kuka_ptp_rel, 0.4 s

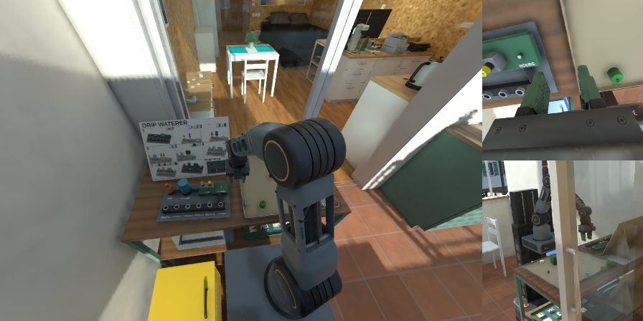R joints -17 19 115 1 45 20, 449 120 115, 1 1 -100, -6 -100 -1, 42. Torso joints 486. Base. Head -7 47. Camera 19 157 693, 68 -8 -73, -12 -99 0

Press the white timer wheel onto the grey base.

PTP_REL {A1 17.15, A2 -6.12, A3 8.93, A4 0.04, A5 -2.73, A6 -16.69}
